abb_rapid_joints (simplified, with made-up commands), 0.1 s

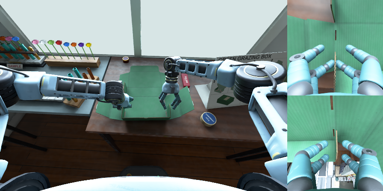R joints 86 20 -113 63 -62 90 -52, 452 -137 76, -51 0 -86, -1 -100 0, 30, tips 19 -23 131, 19 23 131, -19 24 131, -19 -23 131. L joints 89 36 -115 113 -123 65 -2, 465 112 68, 34 1 -94, 1 -100 0, 45, tips 19 31 131, 19 -31 131, -19 -7 125, -19 7 125. Torso joints 727. Base. Head 0 54. Camera 127 0 618, 59 0 -81, 0 -100 0
T_ROB_R: MoveAbsJ [85.8,19.8,-113.1,62.8,-62.0,90.0,-51.7], v10, fine, tool0;
T_ROB_R: g_MoveTo 29.6;
T_ROB_R: Set_thumb [18.6,-22.8,130.9];
T_ROB_R: Set_index [18.6,23.0,130.9];
T_ROB_R: Set_middle [-18.6,23.6,130.8];
T_ROB_R: Set_ring [-18.6,-22.5,131.0];
T_ROB_L: MoveAbsJ [89.3,36.4,-115.1,112.8,-122.7,64.8,-1.8], v10, fine, tool0;
T_ROB_L: g_MoveTo 45.4;
T_ROB_L: Set_thumb [18.6,30.6,131.3];
T_ROB_L: Set_index [18.6,-31.0,130.8];
T_ROB_L: Set_middle [-18.6,-6.6,125.1];
T_ROB_L: Set_ring [-18.6,6.7,124.8];
Set_torso [727.1];
Set_base [0.0,0.0,0.0];
Set_head [0.1,54.0];

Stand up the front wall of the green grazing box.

T_ROB_R: MoveAbsJ [90.0,19.9,-112.5,62.8,-68.1,83.2,-51.6], v300, fine, tool0;
T_ROB_R: g_MoveTo 30.1;
T_ROB_R: Set_thumb [18.6,-23.1,131.1];
T_ROB_R: Set_index [18.6,23.2,130.9];
T_ROB_R: Set_middle [-18.6,23.3,131.2];
T_ROB_R: Set_ring [-18.6,-22.8,131.4];
T_ROB_L: MoveAbsJ [87.9,33.9,-113.9,104.4,-113.5,63.2,-10.3], v400, fine, tool0;
T_ROB_L: g_MoveTo 45.9;
T_ROB_L: Set_thumb [18.6,30.8,131.3];
T_ROB_L: Set_index [18.6,-31.2,130.8];
T_ROB_L: Set_middle [-18.6,7.8,116.9];
T_ROB_L: Set_ring [-18.6,-7.5,116.6];
Set_base [0.2,-0.2,0.0];
